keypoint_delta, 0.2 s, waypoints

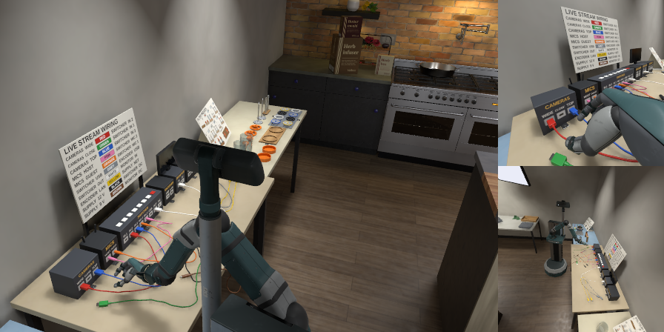R -450 1085 1104, -77 62 -13, -25 -12 96, 21, tips 15 21 124, 15 72 126, 6 43 74. Base. Camera 2043, 2 48 88, 100 -3 0

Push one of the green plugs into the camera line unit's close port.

R530562490467451495474458506t500500500i500500500m500500500 B500500500
